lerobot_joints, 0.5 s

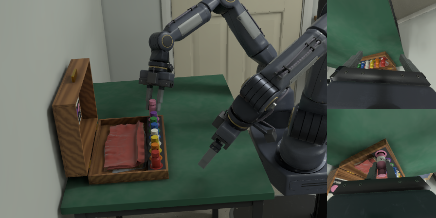R joints -6 34 22 87 -14 50 -37, 528 0 75, 19 44 -88, -91 41 0, 25. L joints 64 -12 29 112 22 57 -80, 374 349 110, 45 -27 -85, 52 85 0, 110. Torso joints 317. Base. Camera 508 1301 734, -1 -89 -46, -100 4 -6
{"right_j1.pos": -6.0, "right_j2.pos": 33.5, "right_j3.pos": 21.7, "right_j4.pos": 86.6, "right_j5.pos": -13.7, "right_j6.pos": 49.6, "right_j7.pos": -37.1, "right_grip.pos": 23, "left_j1.pos": 64.2, "left_j2.pos": -12.1, "left_j3.pos": 28.7, "left_j4.pos": 111.7, "left_j5.pos": 22.3, "left_j6.pos": 56.9, "left_j7.pos": -79.7, "left_grip.pos": 100, "t1.pos": 317.1, "forward.pos": 0.0, "left.pos": 0.0, "turn_left.pos": 0.0}

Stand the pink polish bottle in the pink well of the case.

{"right_j1.pos": -5.7, "right_j2.pos": 33.9, "right_j3.pos": 21.5, "right_j4.pos": 87.6, "right_j5.pos": -13.9, "right_j6.pos": 48.2, "right_j7.pos": -37.2, "right_grip.pos": 19, "left_j1.pos": 64.2, "left_j2.pos": -12.2, "left_j3.pos": 28.6, "left_j4.pos": 111.7, "left_j5.pos": 22.3, "left_j6.pos": 56.9, "left_j7.pos": -79.7, "left_grip.pos": 100, "t1.pos": 317.1, "forward.pos": 0.0, "left.pos": -0.1, "turn_left.pos": 0.0}
